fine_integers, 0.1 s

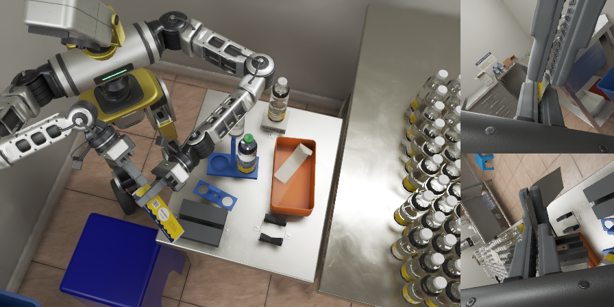R 473 -62 380, 72 26 -64, -61 -22 -77, 5. L 512 -83 355, 34 -94 0, -60 -22 -77, 2. Base. Camera 932 -62 1393, -38 20 -90, 47 88 0
47288,-6237,38000,-19249,13530,-6272,517,51172,-8278,35494,10264,-17890,20289,173,0,0,0

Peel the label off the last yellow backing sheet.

47290,-6236,38000,-19235,13530,-6292,758,51173,-8276,35494,10255,-17909,20293,46,-1,2,0
